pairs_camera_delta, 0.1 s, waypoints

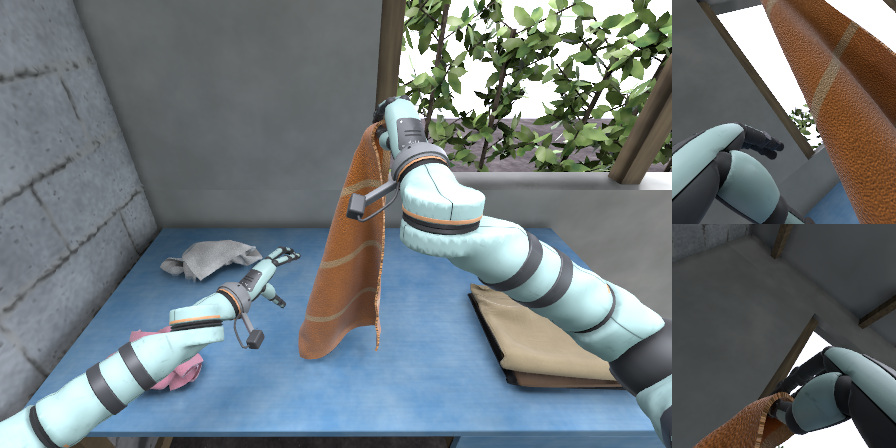R 65 -143 471, -18 -24 95, 3 -97 -24, 0, tips 14 37 103, 17 46 105, 1 45 105. L -97 112 654, 47 26 84, -24 96 -16, 81, tips 13 11 103, 18 -90 104, 3 -91 105. Base. Head 0 32. Camera 1489, 0 -83 -56

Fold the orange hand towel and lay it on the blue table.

R: position x=+1 y=+0 z=+0 rotation rx=-0.2 ry=+0.0 rz=-0.1 thumb thumb_x=+5 thumb_y=+36 thumb_z=-25 index index_x=-2 index_y=-28 index_z=-17 middle middle_x=+4 middle_y=-13 middle_z=-8 | L: position x=+0 y=-1 z=+0 rotation rx=+0.0 ry=+0.0 rz=+0.1 thumb thumb_x=+0 thumb_y=+0 thumb_z=+0 index index_x=+0 index_y=+0 index_z=+0 middle middle_x=+0 middle_y=+0 middle_z=+0 | base forward=+0 left=+0 turn_left=+0.0 | head pan=+0.1 tilt=+0.1
